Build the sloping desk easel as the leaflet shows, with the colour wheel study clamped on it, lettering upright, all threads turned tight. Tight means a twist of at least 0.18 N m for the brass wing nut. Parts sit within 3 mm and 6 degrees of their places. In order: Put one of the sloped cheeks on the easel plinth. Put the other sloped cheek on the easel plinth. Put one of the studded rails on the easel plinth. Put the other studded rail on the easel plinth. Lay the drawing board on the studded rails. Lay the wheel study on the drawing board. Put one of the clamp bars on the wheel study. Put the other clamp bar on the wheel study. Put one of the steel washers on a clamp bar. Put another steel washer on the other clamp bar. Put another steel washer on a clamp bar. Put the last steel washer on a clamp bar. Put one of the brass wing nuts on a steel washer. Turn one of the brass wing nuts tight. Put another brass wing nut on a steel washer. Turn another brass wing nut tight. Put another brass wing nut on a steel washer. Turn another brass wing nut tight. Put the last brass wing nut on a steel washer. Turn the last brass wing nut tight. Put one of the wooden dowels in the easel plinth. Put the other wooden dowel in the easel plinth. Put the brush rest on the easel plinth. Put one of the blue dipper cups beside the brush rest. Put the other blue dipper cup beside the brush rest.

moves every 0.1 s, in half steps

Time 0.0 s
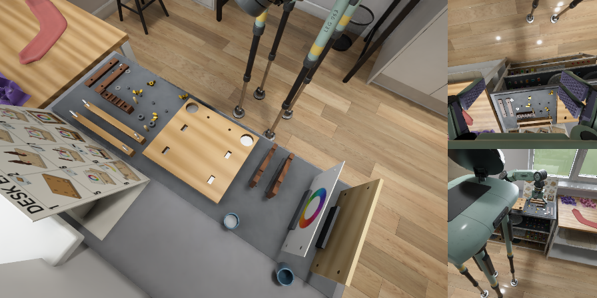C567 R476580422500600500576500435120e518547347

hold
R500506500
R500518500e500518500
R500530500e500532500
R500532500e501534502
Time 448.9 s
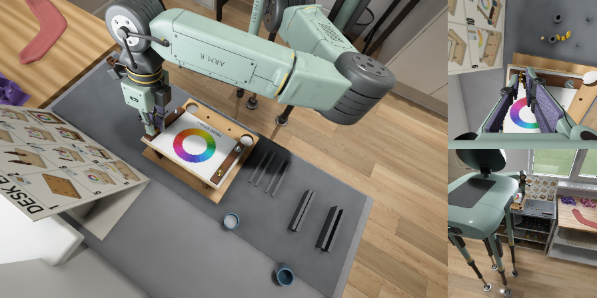C567 R462614311486597478539526588011e558567307

hold
R500500500498526494500
R500500500491568484500
R500500500486600477500
R501500502485610475500
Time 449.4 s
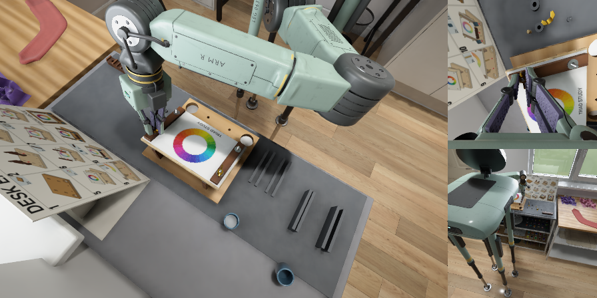C567 R462614311486597478580524554011e558568306

R501500502485610473500e497510497
R500500500485612473500
R500500500485614473500
R501500502485612473500
R501500502485612473500
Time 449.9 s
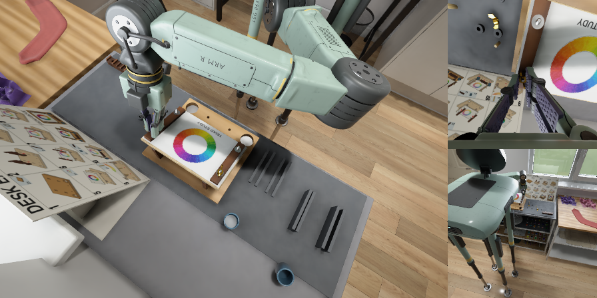C567 R462614311486597478590504457011e558570306

R501500502485612473500
R501500502487590479500
R500498500492548488500
hold
hold
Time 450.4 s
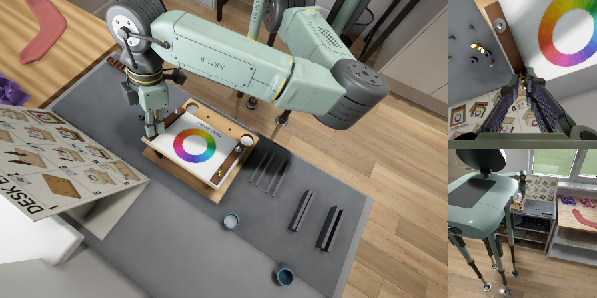C567 R462614311486597478558490419011e558570306

hold
R500498500499502498515
hold
hold
hold
hold
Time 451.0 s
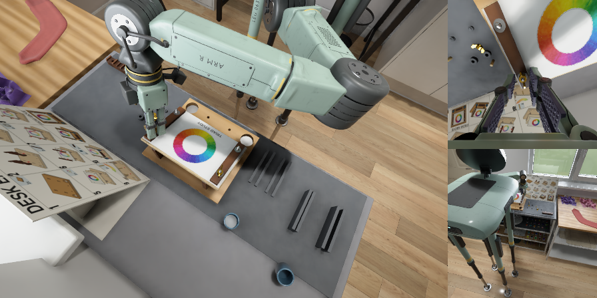C567 R462614311486597478557490419026e557570306

hold
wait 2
R501484504500500500516
R504468511501498502500
R498464526503488501500e486486503
R487476542507476502500
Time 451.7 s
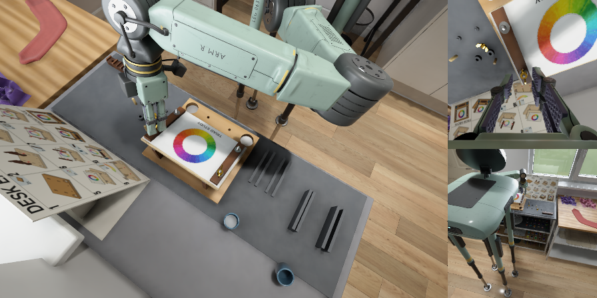C567 R462609314486597478560490421039e557568306

R465502564514456504500
R450524584516438505500
R441538595519424506500
R439540596521416506500
R438540599522408503500
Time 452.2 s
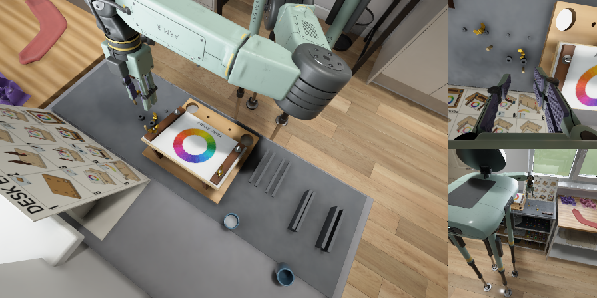C567 R450614335492599487594503465042e537565308

R440540600521406499500
R442540597518412498500
R444540592515422499500
R454544572510442499500
R470550550508460497500
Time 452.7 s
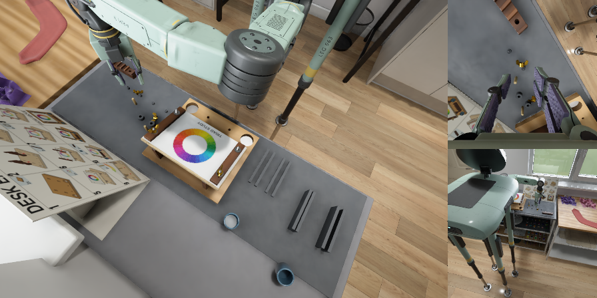C567 R435625359500600498593501536042e513565314

R485546524504480501500
R494538508503492501500
R500522500
hold
hold
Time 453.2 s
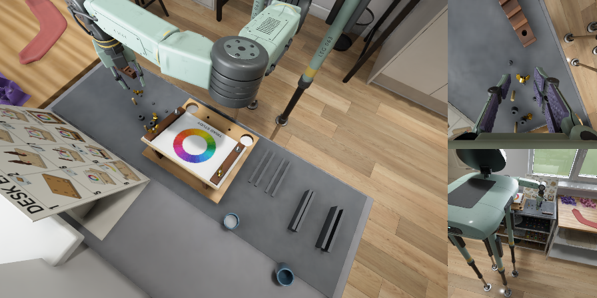C567 R433633362500600500589500545042e510569315

hold
R502518499500498500500
R502536499500496500500
R502542499
R499536498
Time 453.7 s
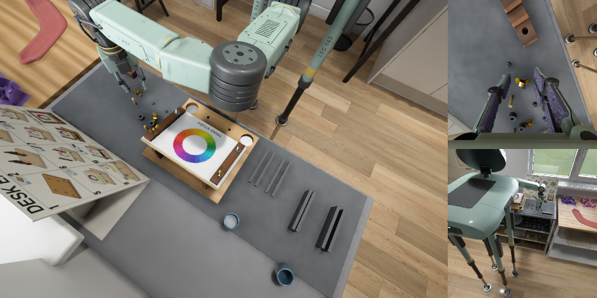C567 R433639362500600500588500547042e510571314

R500522500
hold
hold
R500504500500500500490
R500504500500500500490
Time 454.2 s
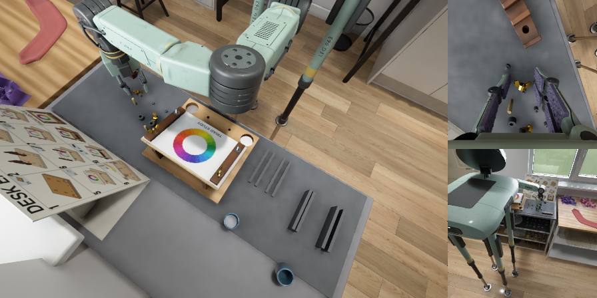C567 R433641362500600500588500547041e510573314

R500504500500500500490
R500504500500500500494
hold
hold
R500498500500500500497
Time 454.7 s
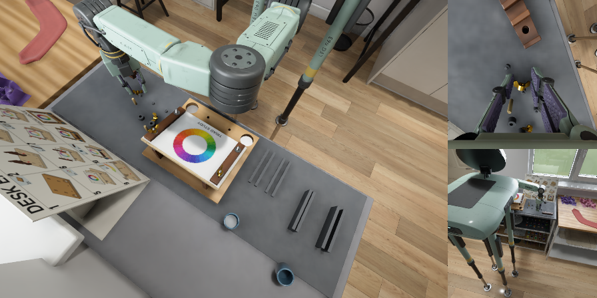C567 R433641362500600500588500547031e510573314

R500490500500500500496
R500486500500500500509
R500490500500500500490
hold
hold
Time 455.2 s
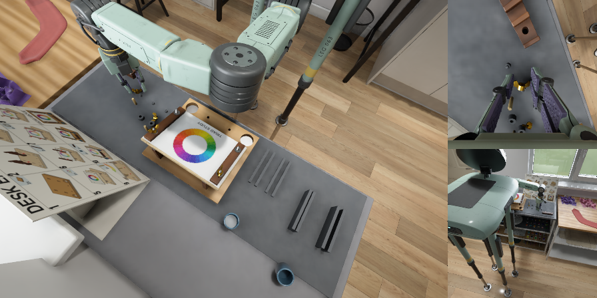C567 R433639362500600500588500547030e510572314

R500500500
R500500500500500500510
hold
hold
R502486499508492510495
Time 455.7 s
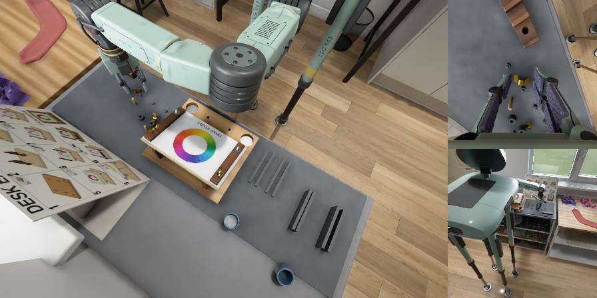C567 R433639362499600500588500547040e510572314

R506474500516486522490
R517476501523478532500
R524486503529476537500
R526492502534474539500
R519496500527482529500
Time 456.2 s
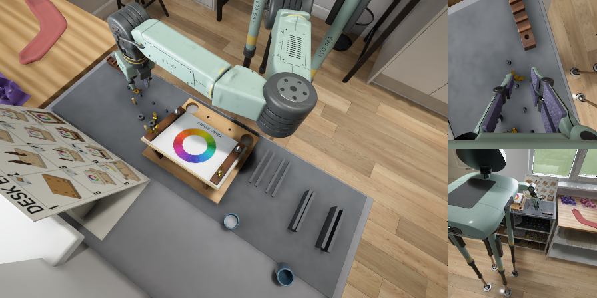C567 R438634362468593520575512565030e533579305

R509498501
R501500502
hold
hold
R499488504494498489470
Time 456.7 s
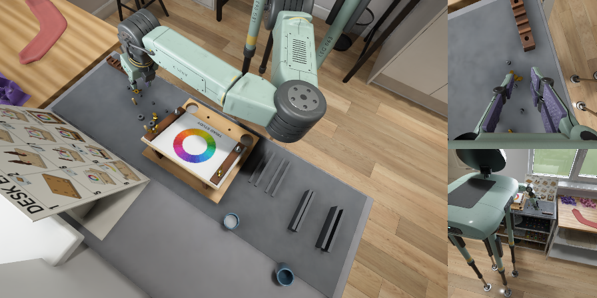C567 R439634362466591522573512567030e539582304

R497478511486498477500
R494486521477498461500
R494504525472496453500
R496520520474496460500
R499524511483496474500
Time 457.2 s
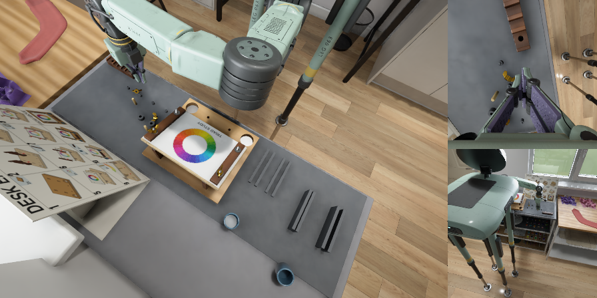C567 R438634367497600502574501568000e515568313

R501518502492498488500
hold
hold
hold
R500510500
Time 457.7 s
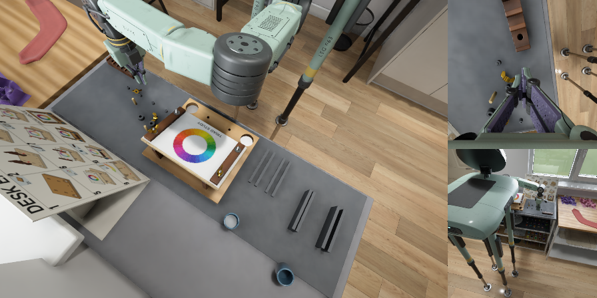C567 R438636367500600500573500568000e511567315

R500522500
R501528502
R500524500
R494514494
R487506487
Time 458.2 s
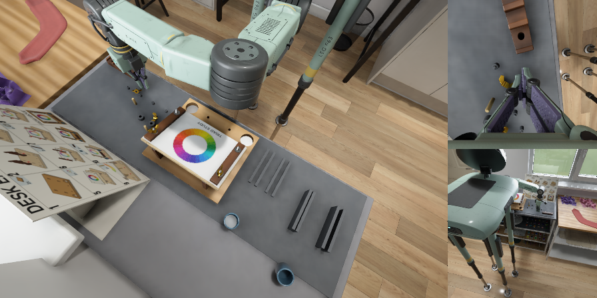C567 R437641366500600500573500568000e510570314

R482502485
R484500484
R484502484
R485502486
R489502491
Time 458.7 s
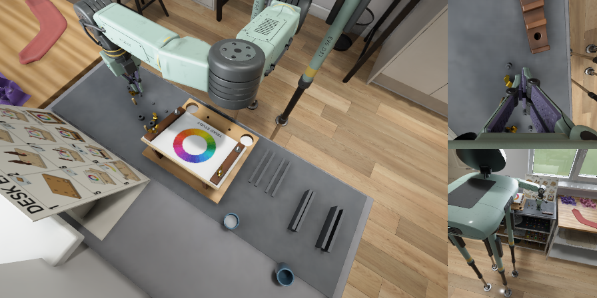C567 R433641363500600500573500568000e509570315

hold
R500492500
R503480503
R504474505500500500500
R504476505
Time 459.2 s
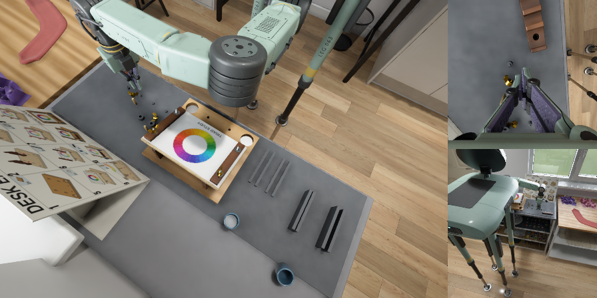C567 R433637363500600500573500568000e509569315

R503486501
hold
hold
hold
R499490496500480500526
R495482491500458500500
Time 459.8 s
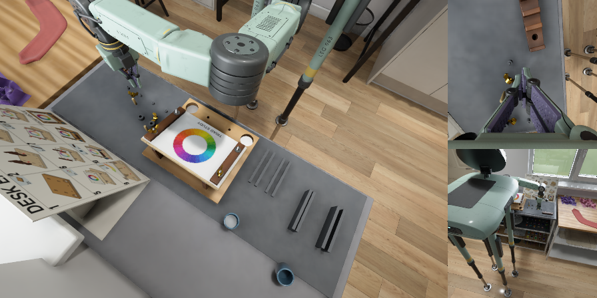C567 R434635363500600500570500572000e510567315

R493476485500434500500
R492474484500416500500
R494474483500404500500
R492476484500402500500e503494501
R492486484500410500500e503510495
